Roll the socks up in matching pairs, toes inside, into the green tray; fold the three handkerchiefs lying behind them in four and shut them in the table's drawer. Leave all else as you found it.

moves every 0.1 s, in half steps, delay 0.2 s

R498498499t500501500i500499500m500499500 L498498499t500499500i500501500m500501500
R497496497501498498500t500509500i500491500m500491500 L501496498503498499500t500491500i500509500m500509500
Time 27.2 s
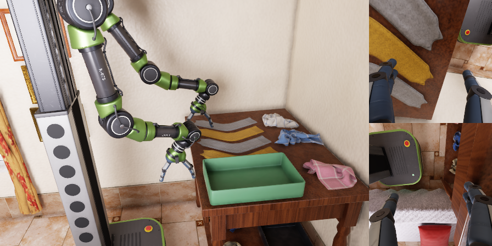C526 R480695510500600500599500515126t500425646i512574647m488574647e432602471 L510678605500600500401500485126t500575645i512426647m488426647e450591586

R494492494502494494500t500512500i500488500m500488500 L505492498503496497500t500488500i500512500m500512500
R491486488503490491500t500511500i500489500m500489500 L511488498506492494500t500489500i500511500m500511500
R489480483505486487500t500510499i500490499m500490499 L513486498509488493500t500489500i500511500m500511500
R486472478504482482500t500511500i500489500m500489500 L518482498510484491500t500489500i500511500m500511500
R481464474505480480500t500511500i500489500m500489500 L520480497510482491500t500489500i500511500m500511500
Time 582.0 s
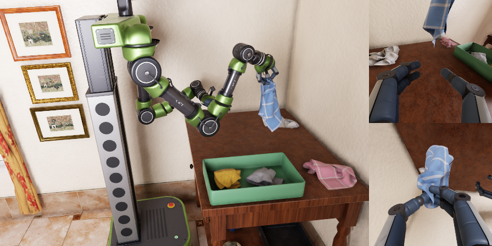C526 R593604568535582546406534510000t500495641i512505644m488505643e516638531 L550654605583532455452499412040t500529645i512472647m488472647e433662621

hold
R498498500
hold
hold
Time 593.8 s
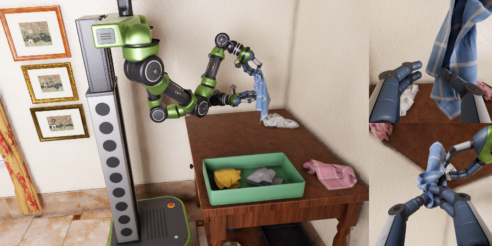C526 R586602595557581511437535570000t500495641i512506644m488505643e505630564 L591639608599486491491501400034t500526646i512475647m488475647e452661624

hold
hold
hold
hold
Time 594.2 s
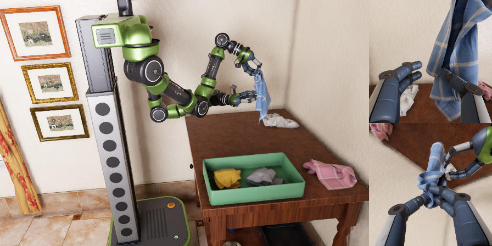C526 R586602595557581511437535570000t500495641i512506644m488505643e505630564 L591639608599486491491501400034t500526646i512475647m488475647e452661624

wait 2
L494500499500506500500
L490500500500510500500
L484500501500518500500
L480500502498524500500
L478500502498528500500
L480502502500530500500
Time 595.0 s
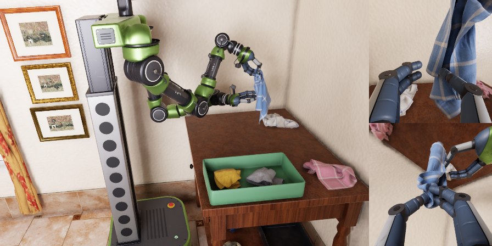C526 R586602595557581511437535570000t500495641i512506644m488505643e505630564 L590639608598486487487501401034t500526646i512475647m488475647e453661624

L482500500500532498500
L484500499500532498500
L485502499500532500500
L485500499500532500500
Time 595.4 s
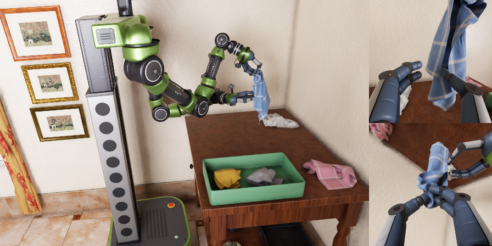C526 R586602595557581511437535570000t500495641i512506644m488505643e505630564 L587640608595486472472500404034t500526646i512475647m488475647e455661626

L487500499500534500500
L489500498500534500500
L492500500500532500500
L492500500502530500500
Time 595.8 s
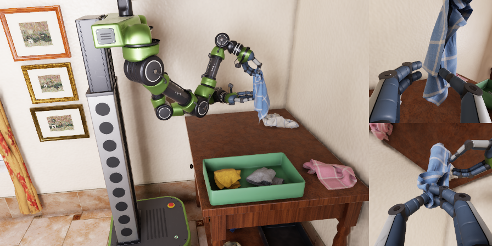C526 R586602595557581511437535570000t500495641i512506644m488505643e505630564 L585640608589486456456500410034t500526646i512475647m488475647e460660628

L494500499500526500500
L496498499500522500500
hold
hold
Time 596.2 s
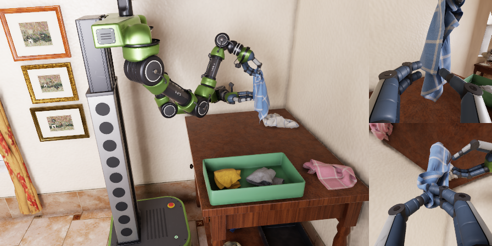C526 R586602595557581511437535570000t500495641i512506644m488505643e505630564 L583640608580486442441500419034t500526646i512475647m488475647e466658631

hold
hold
hold
hold
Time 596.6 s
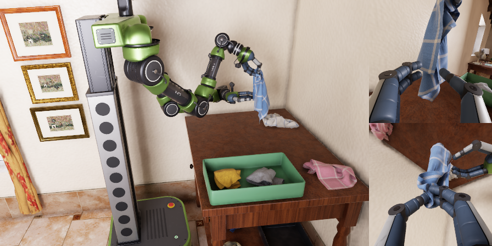C526 R586602595557581511437535570000t500495641i512506644m488505643e505630564 L583640608577486437437499423034t500526646i512475647m488475647e469657632

hold
L499498496
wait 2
L497494495
L495490495
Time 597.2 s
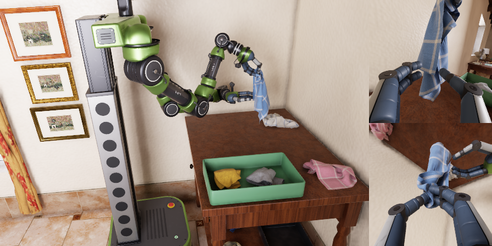C526 R586602595557581511437535570000t500495641i512506644m488505643e505630564 L583640608577486437437499423034t500526646i512475647m488475647e469657632

L491482496
L491478494
L489472494502500500500
L488468492
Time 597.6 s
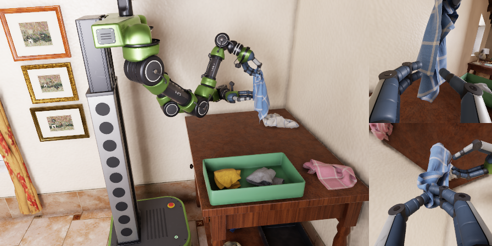C526 R586602595557581511437535570000t500495641i512506644m488505643e505630564 L583639607577486437437500423034t500526646i512475647m488475647e469657632

L488464492
L488462492
L490462492
L493460493
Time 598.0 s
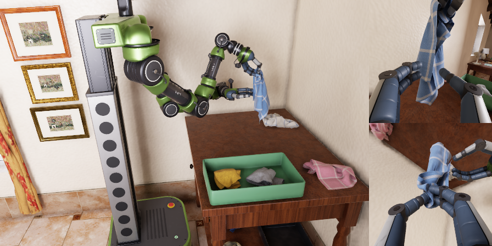C526 R586602595557581511437535570000t500495641i512506644m488505643e505630564 L581634607577486437437500423034t500526646i512475647m488475647e468657631

L496460493499498496500
L498458492497496495500
L498456490496494493500
L498454488494492493500
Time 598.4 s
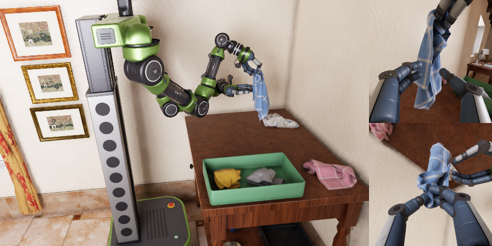C526 R586602595557581511437535570000t500495641i512506644m488505643e505630564 L581628606577486438437501422034t500526646i512475647m488475647e468657631

L498454488494492493500
L498456490494490493500
L498460490494490493500
L498464492494492493500
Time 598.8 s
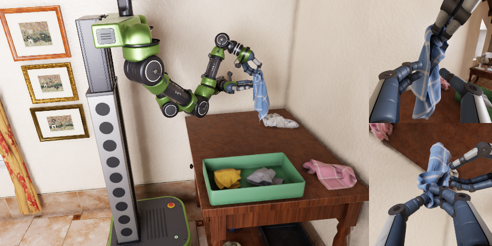C526 R586602595557581511437535570000t500495641i512506644m488505643e505630564 L581621605579481441440501420034t500526646i512475647m488475647e467657630

L500470492496494493500
L507478493497494495500
L519484494
L530488498
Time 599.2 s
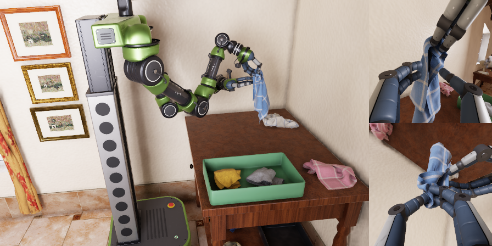C526 R586602595557581511437535570000t500495641i512506644m488505643e505630564 L581616604580477445444500417034t500526646i512475647m488475647e467658630

L535492501
L535496503
L533496503
L529498502
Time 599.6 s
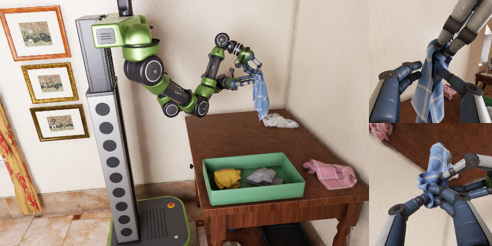C526 R586602595557581511437535570000t500495641i512506644m488505643e505630564 L585615604581476447445500416034t500526646i512475647m488475647e470657630

L523498501
L516498501
L510498500
hold
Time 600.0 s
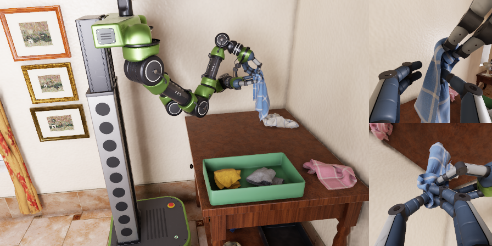C526 R586602595557581511437535570000t500495641i512506644m488505643e505630564 L590614604581476447445500416034t500526646i512475647m488475647e474655631

hold
hold
hold
hold
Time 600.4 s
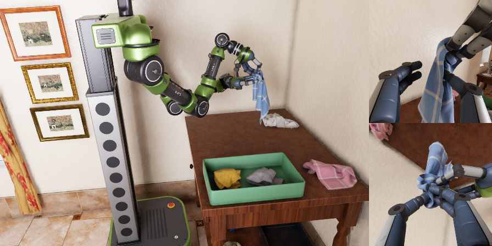C526 R586602595557581511437535570000t500495641i512506644m488505643e505630564 L591614605581476447445500416034t500526646i512475647m488475647e475655631

hold
hold
hold
hold
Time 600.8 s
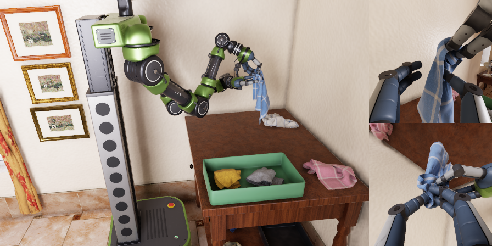C526 R586602595557581511437535570000t500495641i512506644m488505643e505630564 L591614605581476447445500416034t500526646i512475647m488475647e475655631

hold
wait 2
L496500499t500498500i500502500m500502500
L494502501t500494498i500504499m500504499
L492506502t500496500i500503500m500503500
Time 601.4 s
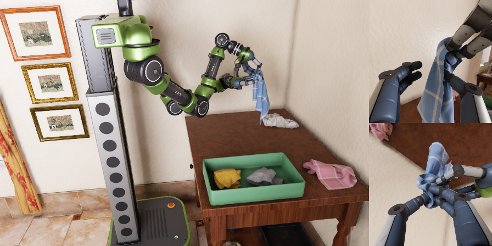C526 R586602595557581511437535570000t500495641i512506644m488505643e505630564 L591614605581476447445500416034t500526646i512475647m488475647e475655631

L493510504t500494498i500504499m500505499
L492514502t500486495i500511497m500511497
L492518502t500496500i500504500m500504500
L492522502t500500502i500502501m500502501
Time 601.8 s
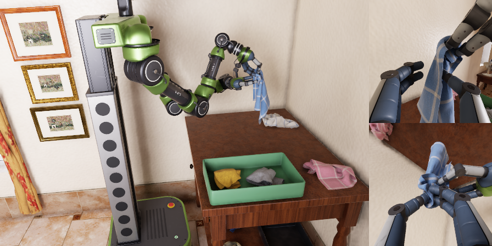C526 R586602595557581511437535570000t500495641i512506644m488505643e505630564 L590616605581476447445500416023t500520644i512479646m488480646e475655631

L492524500t500503502i500499501m500499501
L492524502500498500500t500490496i500508497m500508497
L494522501500494500500t500498500i500502500m500502500
L494522501500490500500t500490497i500508498m500508498
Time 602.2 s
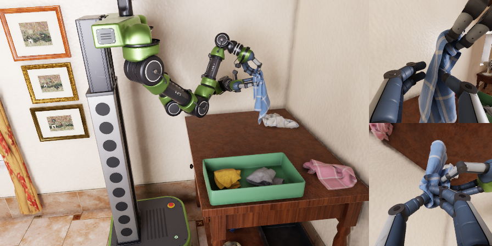C526 R586602595557581511437535570000t500495641i512506644m488505643e505630564 L590619606581476447445500416016t500516645i512483646m488484646e473655631

L494524501500488500500t500503502i500498501m500498501
L494526501500488500500t500505503i500498502m500497502
L494528501500488500500t500507503i500496502
L496528503500490500500
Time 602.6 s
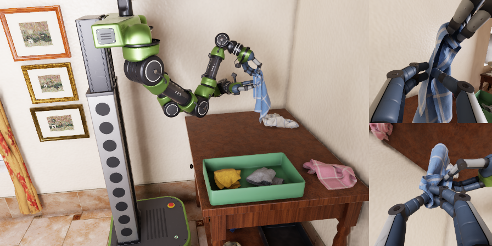C526 R586602595557581511437535570000t500495641i512506644m488505643e505630564 L589623606584476451449500414005t500510643i512488645m488489645e470657630

L496530501m500499500
L496530503500496500500
L496530501
L498530500
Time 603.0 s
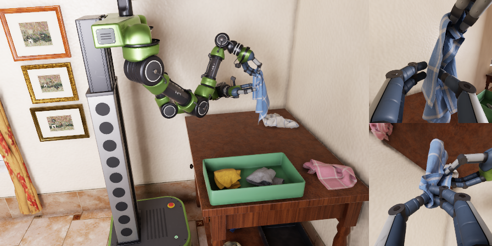C526 R586602595557581511437535570000t500495641i512506644m488505643e505630564 L589628607586476455454500411013t500516646i512485646m488485647e466658629

L498528500
L498520500
hold
hold
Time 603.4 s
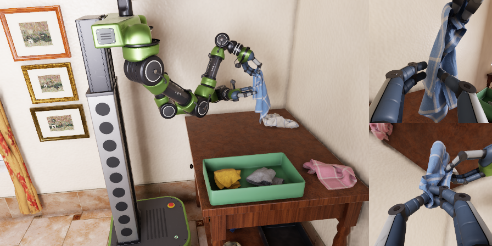C526 R586602595557581511437535570000t500495641i512506644m488505643e505630564 L589632607586476455454500411014t500516646i512485647m488485646e465658629

hold
hold
hold
hold
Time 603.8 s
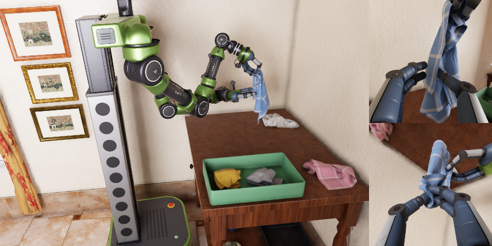C526 R586602595557581511437535570000t500495641i512506644m488505643e505630564 L589633608586476455454500411014t500516646i512485647m488485646e465658629

hold
hold
hold
hold
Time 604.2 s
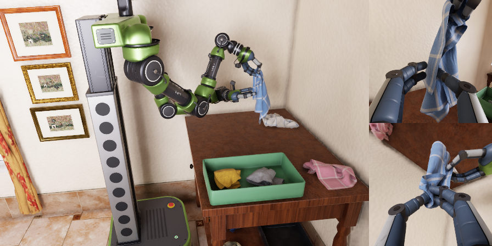C526 R586602595557581511437535570000t500495641i512506644m488505643e505630564 L589633608586476455454500411014t500516646i512485647m488485646e465658629

hold
hold
hold
hold
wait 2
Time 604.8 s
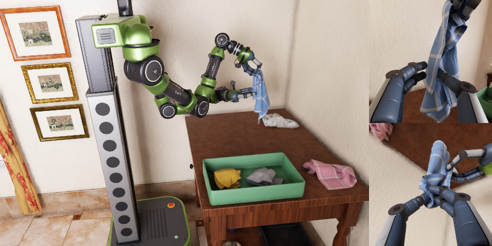C526 R586602595557581511437535570000t500495641i512506644m488505643e505630564 L589633608586476455454500411014t500516646i512485647m488485646e465658629

hold
L498504498
L500510498
L500516498
L500518498
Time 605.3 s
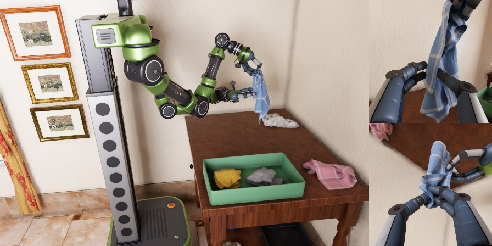C526 R586602595557581511437535570000t500495641i512506644m488505643e505630564 L589634608586476455454500411014t500516646i512485647m488485646e465658629

L500518498
L498518500
L498516500
L498516500
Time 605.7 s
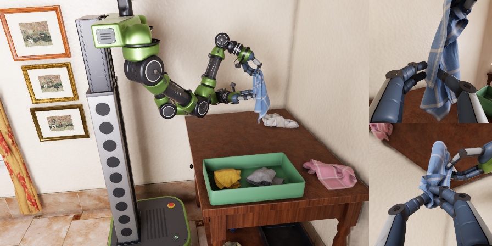C526 R586602595557581511437535570000t500495641i512506644m488505643e505630564 L589637608586476455454500411014t500516646i512485647m488485646e465658629

L500510498
hold
hold
Lt500497500i500503500m500503500
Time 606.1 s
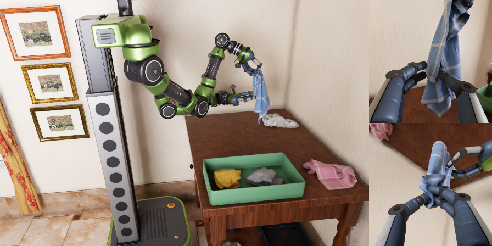C526 R586602595557581511437535570000t500495641i512506644m488505643e505630564 L589639608586476455454500411014t500516646i512485647m488485646e465658629

Lt500494498i500504499m500504499
Lt500498500i500502500m500503500
Lt500493497i500505498m500505498
Lt500499501i500502501m500502501
Lt500497501i500504501m500503501
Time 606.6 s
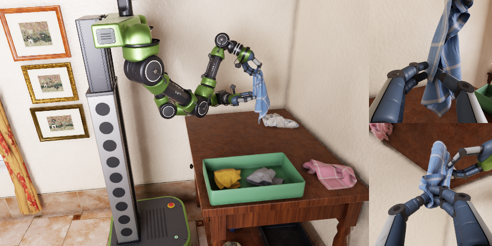C526 R586602595557581511437535570000t500495641i512506644m488505643e505630564 L589639608586476455454500411007t500512645i512488646m488488646e465658629

Li500503501m500503501
Lt500496500i500505500m500505500
Lt500495500i500506500m500506500
Lt500495500i500505500m500505500
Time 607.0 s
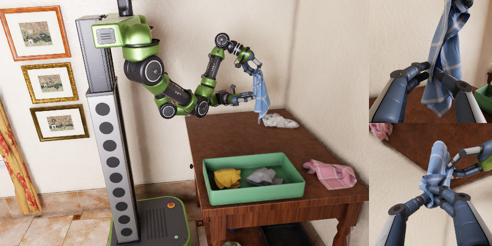C526 R586602595557581511437535570000t500495641i512506644m488505643e505630564 L589639608586476455454500411001t500509645i512491647m488491647e465658629

Lt500495500i500506500m500506500
Lt500494497i500506497m500506497
Lt500481490i500516492m500516492
Lt500470481i500525486m500525486
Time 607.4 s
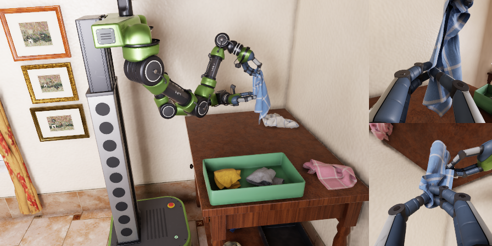C526 R586602595557581511437535570000t500495641i512506644m488505643e505630564 L589639608586476455454500411000t500506646i512496648m488495648e465658629

Lt500468478i500527484m500527484
hold
hold
hold
hold
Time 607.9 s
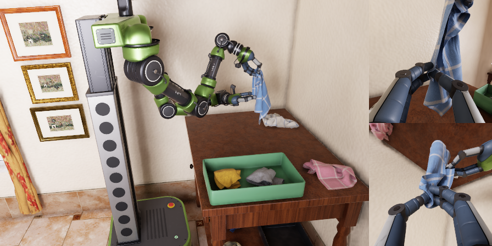C526 R586602595557581511437535570000t500495641i512506644m488505643e505630564 L589639608586476455454500411000t500503645i512497647m488497647e465658629

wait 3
R495500495500498500500 L496498499500498502500
R494502491 L494498501501498504500
R492504489500496502500 L492498502502496508500
R489504488498494502500 L491498504502494510500
R487504486498492502500 L489498504502494512500
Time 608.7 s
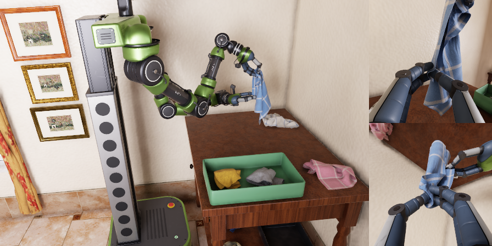C526 R586602595557581511437535569000t500495641i512506644m488505643e505630563 L589639608587477456455500411000t500503645i512497647m488497646e464659629

R484506483498492500500 L487496505503492514500
R484508481498490500500 L485496505503492516500
R483510479496488503500 L483496506504492518500
R481512479496488503500 L483496506504490520500
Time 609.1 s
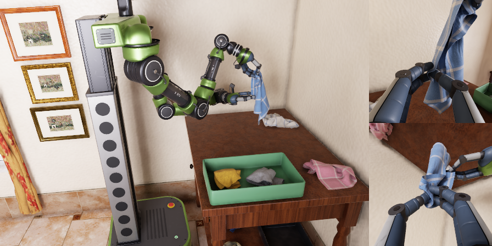C526 R584603593556582512434534567000t500495641i512506644m488505643e505632562 L587639609589482458457498410000t500503645i512497647m488498646e462659628

R481512477496488503500 L481496506502490522500
R481516477496486503500 L481494506502490522500
R481516475496486503500 L479492506502490522500
R481516475496486503500 L479492506504490522500
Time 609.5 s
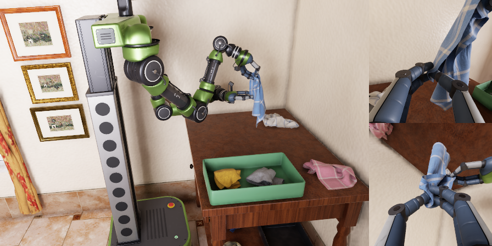C526 R582605590554583514430535562000t500495641i512505644m488505643e503635559 L585639610592492463462496408000t500503645i512497647m488498646e458660627

R481516477496486503500 L479492506505488524500m500524486
R481516477496486503500 L479492506505488524500
R483518479496486503500 L477492507505488524500
R483518479495488503500 L477490507504488522500
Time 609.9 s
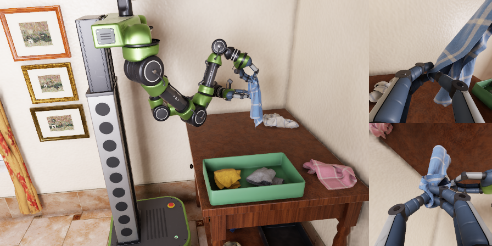C526 R579607587551584517425535556000t500495641i512505644m488505643e502638556 L582639612594504468468493406000t500503645i512497647m488498646e454661627

R483518479495488503500 L476490505504488522500
R483518479495486503500 L478490504502490522500
R484518481496486503500 L478490504502490522500
R484520481496486503500 L478490502502490522500t500471480
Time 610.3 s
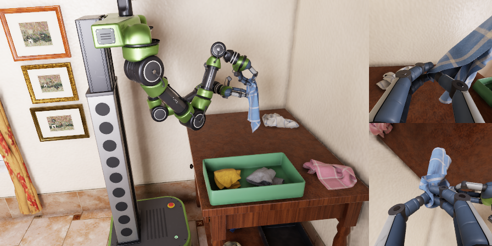C526 R577610584549585518421535550000t500495641i512505644m488505643e500641552 L579638613595517474475492404000t500503644i512497647m488498646e452661626

R484520481496486503500 L478488502505488524500
R484520481496486503500 L476488501505488524500
R484520483496486503500 L476486503505488524500
R484520483496486503500 L476488501502490522500
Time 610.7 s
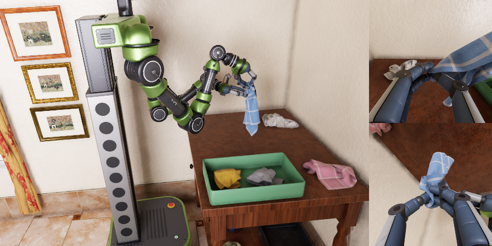C526 R574614581546587520416535543000t500495641i512505644m488505643e498644549 L576637614594528480481491402000t500503644i512497647m488498646e452661626

R485522485496486503500 L476488501502490522500
R485522485496488503500 L478488501502490522500
R485522485496488503500 L478486501505488524500
R485522487496486503500 L477486499505488524500
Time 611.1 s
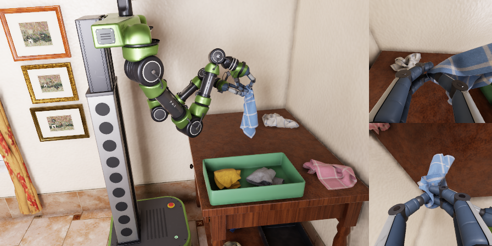C526 R572617579543588521413534535000t500495641i512505644m488505643e496647545 L572635614590540486488491401000t500503644i512497647m488499646e453661626

R485522487496486503500 L475486499505488524500
R485522487496486503500 L475486497505488524500
R485524489496486503500 L475486499502488522500
R487524488496486503500 L477484497502490522500
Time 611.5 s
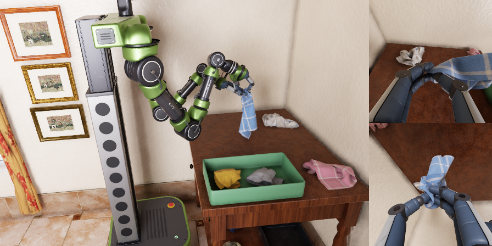C526 R570621577540589523410534529000t500495641i512505644m488505643e494649542 L569634615586551492495492400000t500503644i512497647m488499646e456661626

R486524491496486503500 L477486497502490522500
R486524491496486503500 L476486495505490524500
R486522491496486503500 L476486495505488524500
R486522491496488503500 L476486495505488524500
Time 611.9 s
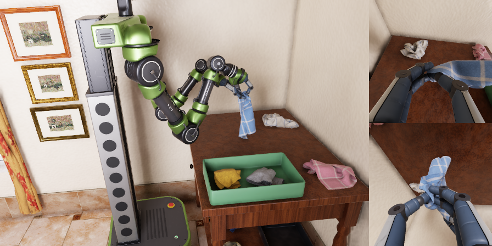C526 R568625575537590524408533521000t500495641i512505644m488505643e491651538 L565632615579561498502493400000t500503644i512497647m488499646e460660626

R488522492496488503500 L478486494504488522500
R489520494496488503500 L478486494502490520500
R489518496496488503500 L480488494502492518500
R489516496496490501500 L483490495501492516500
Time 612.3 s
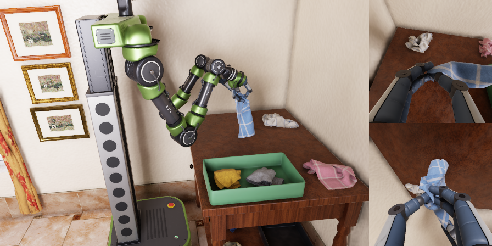C526 R566628574534591524406532514000t500495641i512505644m488505643e489653536 L562630614571570504509497400000t500503644i512497647m488499646e466658625

R491514496498492500500 L485492495503494514500
R491512496498494500500 L487492495502494512500
R493508497498494500500
L493494497501498506500
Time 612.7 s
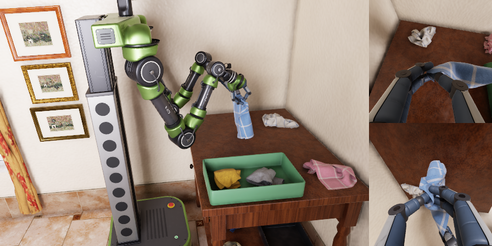C526 R565631574532592524405531508000t500495641i512505644m488505643e487654534 L559629613564576507513499401000t500503644i512497647m488499646e471657624

R496502499
hold
R498500498
hold
